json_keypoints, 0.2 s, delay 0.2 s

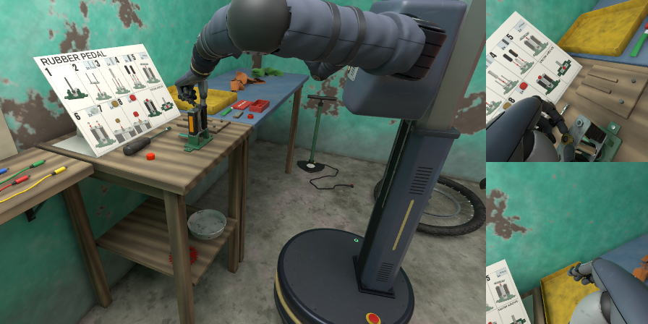R 511 -286 1090, 65 50 -57, 64 -76 7, 96, tips 15 -12 123, 21 106 124, 4 106 125, -13 107 122, -28 104 102. L 572 73 918, 0 0 -100, -80 60 0, 8, tips 18 -31 106, 18 -62 108, 6 -44 64, -10 -43 57, -22 -41 52. Base. Camera 271 870 1190, 16 -86 -48, -98 -20 3
{"right": {"points": [432.6, -345.7, 1158.1, 473.9, -241.8, 1085.5, 548.4, -330.4, 1093.8], "thumb": [14.9, -12.0, 123.1], "index": [21.1, 105.7, 124.2], "middle": [3.9, 106.3, 125.3], "ring": [-12.5, 106.7, 121.6], "little": [-28.2, 104.4, 102.2]}, "left": {"points": [571.8, 73.6, 1037.5, 560.5, 81.7, 917.6, 582.6, 65.1, 917.5], "thumb": [18.0, -30.5, 106.2], "index": [18.2, -62.2, 108.0], "middle": [6.3, -44.1, 64.4], "ring": [-10.0, -42.6, 57.2], "little": [-22.2, -41.2, 52.0]}, "base": [0.0, 0.0, 0.000]}

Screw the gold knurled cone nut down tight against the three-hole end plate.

{"right": {"points": [433.1, -345.8, 1157.5, 474.4, -241.9, 1085.0, 548.8, -330.5, 1093.2]}, "left": {"points": [570.8, 74.5, 1037.2, 556.4, 72.9, 917.3, 583.4, 74.5, 917.1], "thumb": [18.0, -30.9, 105.9], "index": [18.2, -62.6, 108.0], "middle": [6.3, -43.6, 73.3], "ring": [-10.0, -39.3, 62.5], "little": [-21.2, -38.7, 56.2]}, "base": [0.2, -0.1, 0.000]}
